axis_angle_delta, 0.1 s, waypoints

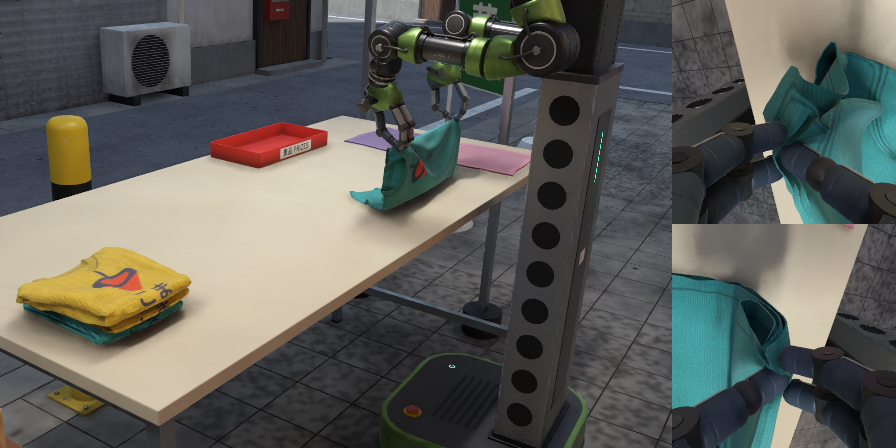R 235 -181 167, -39 5 -92, -89 -29 36, 0, tips 0 -7 143, 12 6 144, -12 6 144. L 222 178 167, -39 -5 -92, 88 -30 -36, 0, tips 0 7 142, 12 -7 144, -12 -6 144. Base. Camera -496 1719 603, 46 -81 -35, -86 -51 4

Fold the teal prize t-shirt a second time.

right position: 1.8 -0.1 0.0; thumb: 0.0 1.5 -0.8; index: 0.0 -1.2 -0.5; middle: 0.0 -1.2 -0.5
left position: 1.8 -0.1 0.0; thumb: 0.0 -1.5 -0.8; index: 0.0 1.2 -0.5; middle: 0.0 1.0 -0.5
base: -0.1 0.1 0.0
